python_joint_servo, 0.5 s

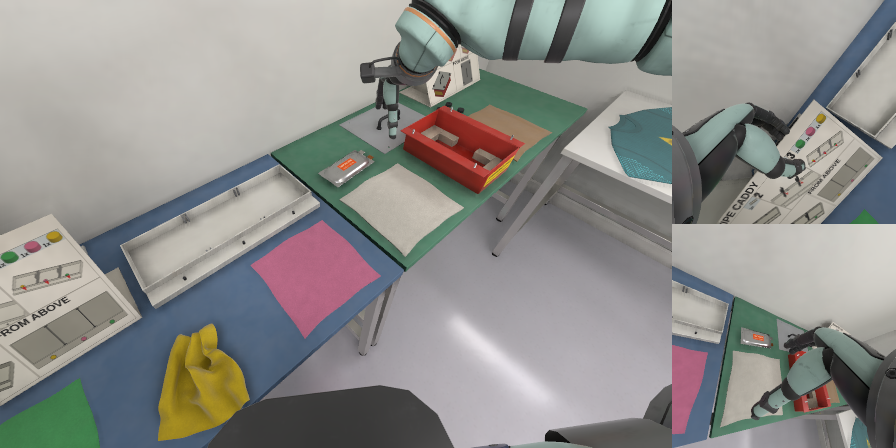R joints 103 58 -92 96 -125 74 -134, 555 -153 422, 0 0 -100, 100 0 0, 81, tips 13 -10 103, 18 89 104, 3 89 105. L joints 45 100 -51 90 106 -70 55, 432 556 345, -17 -10 -98, -87 -45 19, 41, tips 13 -13 104, 18 -66 105, 4 -66 105. Torso joints 409. Base. Camera 73 -7 717, 63 -7 -77, -11 -99 0
right.servo_j([1.795, 1.015, -1.604, 1.682, -2.178, 1.284, -2.337])
right.gripper.move(0.081)
right.move_thumb(0.013, -0.010, 0.103)
right.move_index(0.018, 0.089, 0.104)
right.move_middle(0.003, 0.089, 0.105)
left.servo_j([0.780, 1.739, -0.897, 1.572, 1.857, -1.221, 0.967])
left.gripper.move(0.041)
left.move_thumb(0.013, -0.013, 0.104)
left.move_index(0.018, -0.066, 0.105)
left.move_middle(0.004, -0.066, 0.105)
torso.move(0.409)
base.move(0.000, 0.000, 0.000)

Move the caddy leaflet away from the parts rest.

right.servo_j([1.795, 1.016, -1.604, 1.682, -2.177, 1.284, -2.338])
left.servo_j([0.727, 1.628, -0.897, 1.097, 2.006, -1.228, 0.618])
left.gripper.move(0.042)
left.move_thumb(0.012, -0.012, 0.104)
